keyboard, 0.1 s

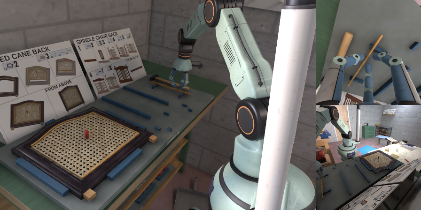R 163 517 1165, 0 100 -1, -52 0 -85, 24, tips 0 -20 146, 17 10 147, -17 10 147. Base. Camera 586, 5 48 87, 100 -10 0

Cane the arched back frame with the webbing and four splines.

> a2 f6
